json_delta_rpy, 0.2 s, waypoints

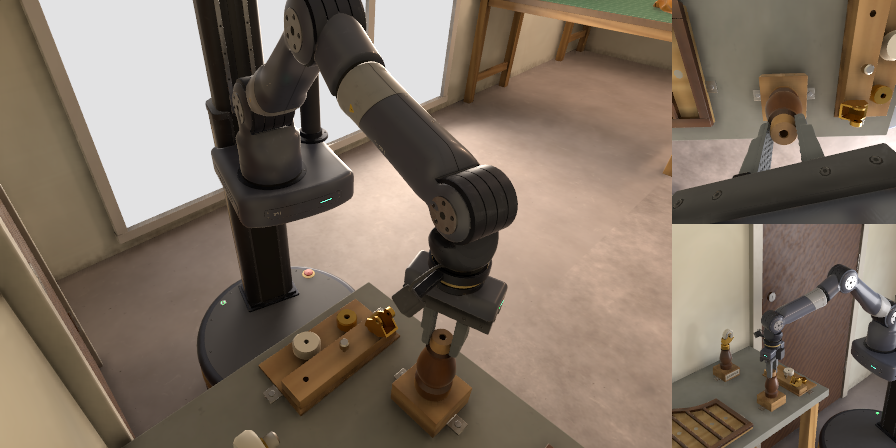R 674 32 150, 0 0 -100, -86 -51 0, 28. Base. Camera 951 -252 644, -71 33 -62, 43 90 -1

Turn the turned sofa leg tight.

{"arm": {"position": {"x": -0.6, "y": 0.8, "z": -1.1}, "rotation": {"roll": -0.1, "pitch": 0.0, "yaw": -52.0}, "grip": 0.00}, "base": {"forward": 0.0, "left": -0.3, "turn_left": 0.0}}
